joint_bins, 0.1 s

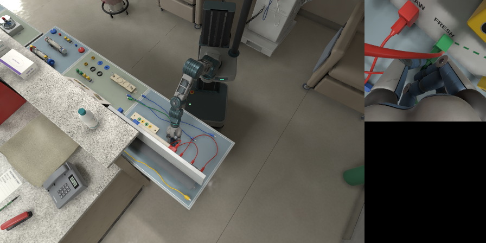R joints 7 20 41 101 -11 7 100, 730 -201 841, 53 -5 -85, -46 -85 -24, 3, tips 0 -9 158, -17 0 125, 0 12 157, 23 0 95. Torso joints 578. Base. Camera 1176 -27 2247, -40 -9 -91, -15 99 -3

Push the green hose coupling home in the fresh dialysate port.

128 128 128 128 128 128 128 6 128 117 131 128 128 128 128 138 132 128 128 128 128 128 128 128
